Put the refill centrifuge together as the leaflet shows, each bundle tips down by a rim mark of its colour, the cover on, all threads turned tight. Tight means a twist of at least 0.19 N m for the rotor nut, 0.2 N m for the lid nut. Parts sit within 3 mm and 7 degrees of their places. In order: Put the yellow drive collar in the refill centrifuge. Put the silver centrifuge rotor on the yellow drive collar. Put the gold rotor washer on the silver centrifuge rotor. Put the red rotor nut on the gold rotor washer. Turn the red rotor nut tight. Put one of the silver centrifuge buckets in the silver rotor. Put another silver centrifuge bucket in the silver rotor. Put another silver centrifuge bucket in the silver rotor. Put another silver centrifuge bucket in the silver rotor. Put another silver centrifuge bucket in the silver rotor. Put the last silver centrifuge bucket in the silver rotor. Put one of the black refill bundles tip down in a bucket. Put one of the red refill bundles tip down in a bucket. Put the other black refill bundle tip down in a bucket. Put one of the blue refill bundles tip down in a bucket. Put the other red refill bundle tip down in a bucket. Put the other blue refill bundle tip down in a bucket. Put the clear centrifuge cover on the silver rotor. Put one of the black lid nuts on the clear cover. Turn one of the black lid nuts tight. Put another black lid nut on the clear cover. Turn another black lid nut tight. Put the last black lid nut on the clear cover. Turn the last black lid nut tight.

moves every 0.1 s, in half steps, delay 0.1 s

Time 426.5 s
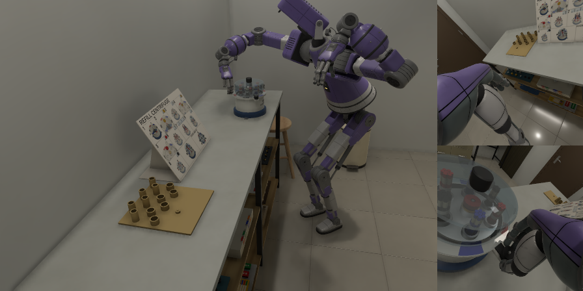C527 R501648727500600500514500401023t515527624i524565625m506565626r490540565e552585793 L597597581500600500575500566096t515512623i521394624m504394625r487393622e670596578

Rt500499500i500495500m500499500
Rt501510497i499495498m500495497
Rt502522493i498491496m500490495r500500497
Rt503531488i497486494m499486493
Rt503529489r500500497
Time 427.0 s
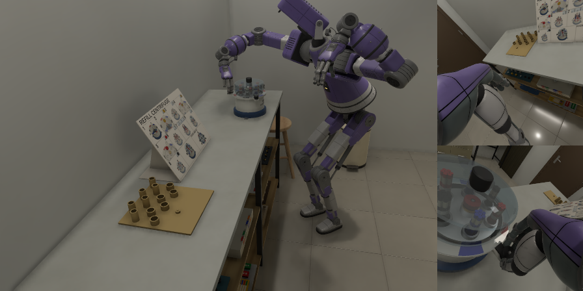C527 R501648727500600500513500401018t516529624i524563625m506562625r490540564e552585793 L597597581500600500575500566096t515512623i521394624m504394625r487393622e670596578

Rt502528489i498484494r500500497
hold
Rr500500497
R500498500502502499500
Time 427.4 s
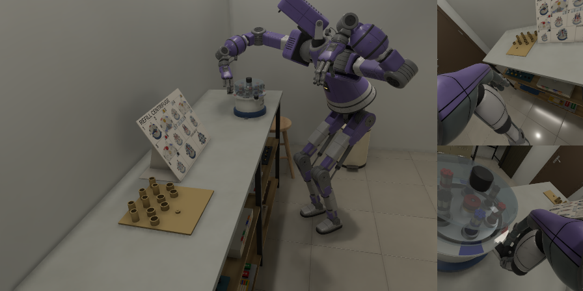C527 R501648727500600500513500401017t516530624i523563625m505561624r490540560e552585793 L597597581500600500575500566096t515512623i521394624m504394625r487393622e670596578

R500498500500512500500m501488495r500501497
R502498499500522500500
R502498499500526500500
R502498499500528500500i498485495m499487494r500501499
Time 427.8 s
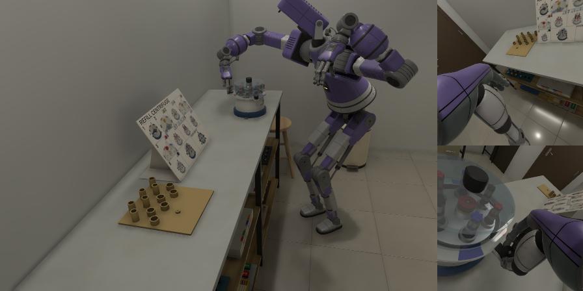C527 R501648727500600500501500400017t515530624i524562625m506562625r490541557e554585795 L597597581500600500575500566096t515512623i521394624m504394625r487393622e670596578

R500500500500526500500
R500498500500522500500
R500498500500522500500i497488495r500501499
R500500500500522500500
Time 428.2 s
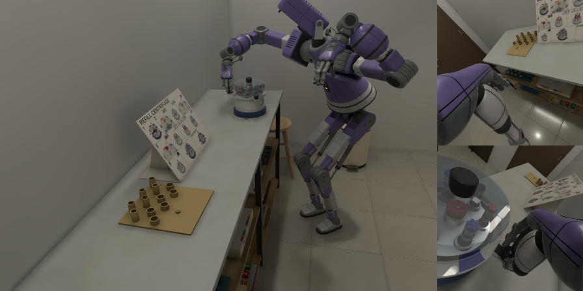C527 R501648727500600500483500402016t511530623i525560625m505562625r490542556e557584797 L597597581500600500575500566096t515512623i521394624m504394625r487393622e670596578

R500498500501522502500t509528489m500485493
R499498498500524500500
R499498498500524500500
R498498501500522500500t512528489i497489496
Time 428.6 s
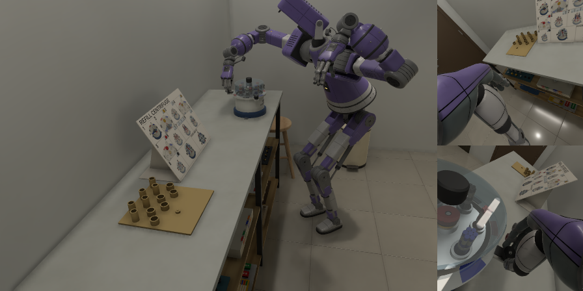C527 R501648727500600500466500406016t509530623i525560624m506563625r490543556e559583799 L597597581500600500575500566096t515512623i521394624m504394625r487393622e670596578

R498498501500516500500
R498498501500512500500t514528489
R498498501500510500500
R500498500500508500500
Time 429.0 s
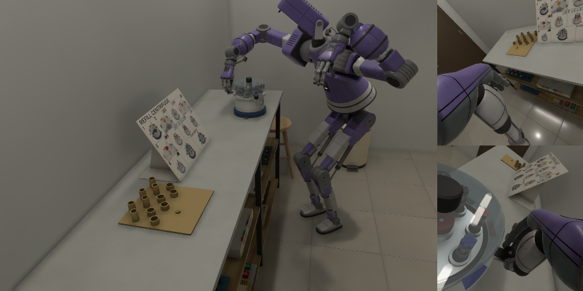C527 R501648727500600500456500410016t510531623i525560624m507563625r490543556e561583800 L597597581500600500575500566096t515512623i521394624m504394625r487393622e670596578

R500498500501508502500t515528489i497488496
R500498500500508500500
R500498500500508500500
R500500500500510500500
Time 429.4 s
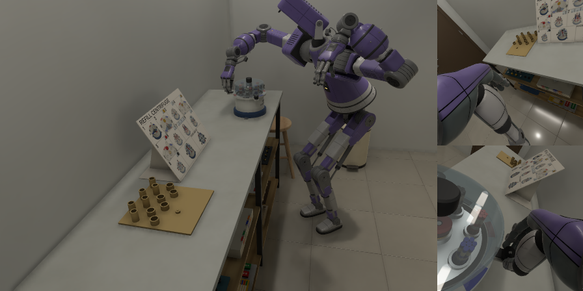C527 R501648727500600500452500412016t511530623i525560625m507563625r490543556e561582801 L597597581500600500575500566096t515512623i521394624m504394625r487393622e670596578

R500500500500498500500t515529488i497487495
hold
hold
hold
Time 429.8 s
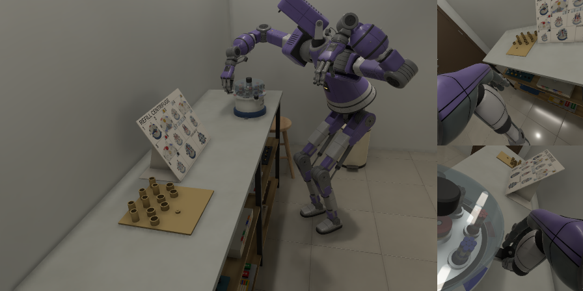C527 R501648727500600500453500412017t513530624i525560625m506563625r490543556e561582801 L597597581500600500575500566096t515512623i521394624m504394625r487393622e670596578

hold
Rt508515496i498493498m499492497
Rt499500500i500499500m500499500
Rt500499500i500501500m500501500
Rt501499500i500502500m500501500
Rt502499500i500503500m500502500
R500500500500500500500t501498500i500503500m500502500
Rt502495500i499507500m500505500r500498504
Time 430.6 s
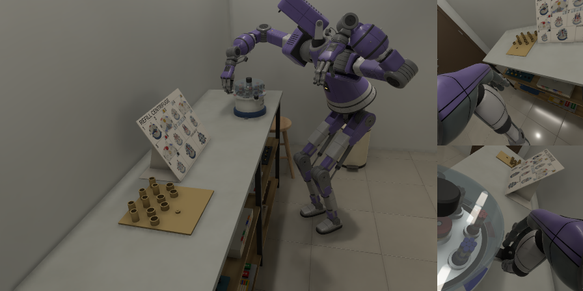C527 R501648727500600500452500412022t512527624i525563625m506566626r490543556e561582801 L597597581500600500575500566096t515512623i521394624m504394625r487393622e670596578

R500500500t502496500m500503499r500499505
Rt502499500i499504500r500499506
Rr500499506
R503484503500502500500
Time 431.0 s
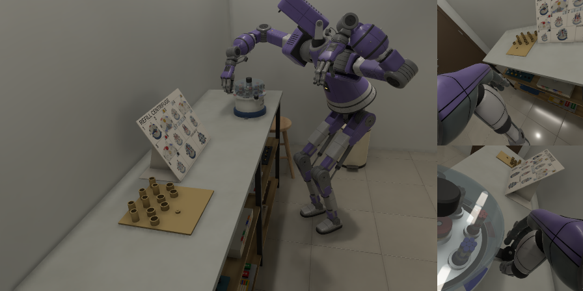C527 R501648727500600500452500412030t514524624i524569625m506569625r490541562e561582801 L597597581500600500575500566096t515512623i521394624m504394625r487393622e670596578

R505454506500506500500r500499503
R514430514500514500500
R527418524500524500500r500500501
R534416532502532499500
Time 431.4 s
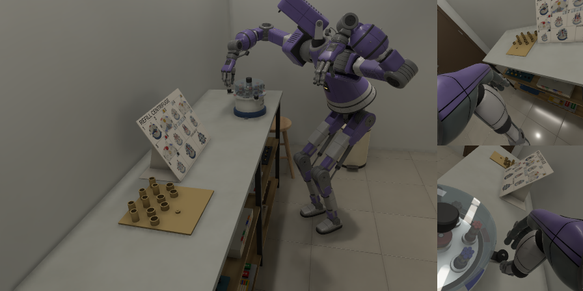C527 R503636730500600500446500416030t514524624i524569625m506569625r490540565e565581803 L597597581500600500575500566096t515512623i521394624m504394625r487393622e670596578

R536418535502536499500
R535420533502536499500
R534424532502534499500
R530434530502530499500
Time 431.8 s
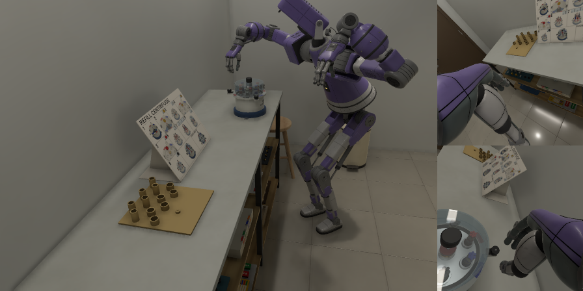C527 R511618737500600500425500433030t514524624i524569625m506569625r490540566e574584810 L597597581500600500575500566096t515512623i521394624m504394625r487393622e670596578

R522450524502524499500
R514468514502516499500
R507488505
R501498502
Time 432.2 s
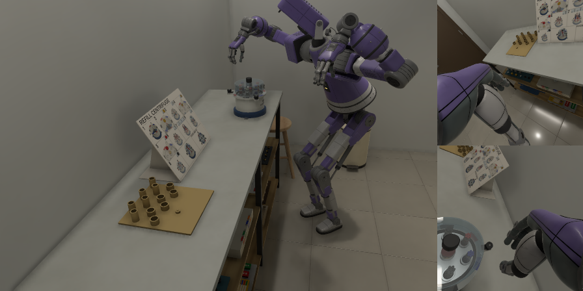C527 R515609741500600500416500446030t514524624i524569625m506569625r490540566e577585812 L597597581500600500575500566096t515512623i521394624m504394625r487393622e670596578

hold
hold
hold
hold
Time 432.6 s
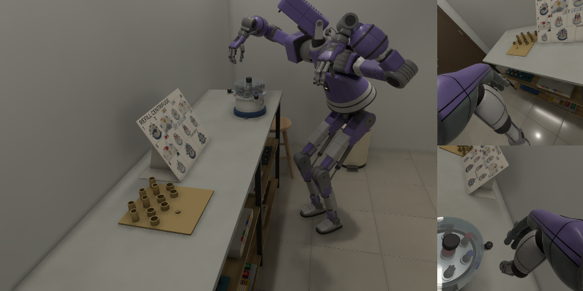C527 R515609741500600501416500446030t514524624i524569625m506569625r490540566e577585812 L597597581500600500575500566096t515512623i521394624m504394625r487393622e670596578

hold
hold
hold
hold
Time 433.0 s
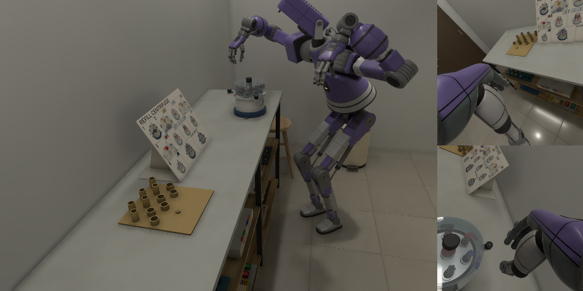C527 R515609741500600501416500446030t514524624i524569625m506569625r490540566e577585812 L597597581500600500575500566096t515512623i521394624m504394625r487393622e670596578

done
